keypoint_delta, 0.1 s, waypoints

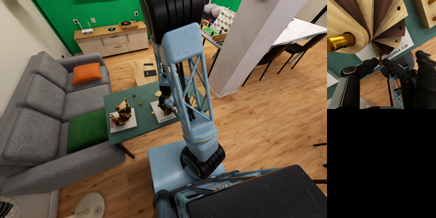R 25 770 513, 3 100 -1, 96 -3 -27, 9, tips 0 -20 175, 30 99 175, 0 12 178, -30 99 175. Base. Camera 1638, 0 83 56, 100 0 0

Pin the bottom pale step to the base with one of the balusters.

R508477503495499501503499498t500498500i500500500m500502499r500500500 B499500500
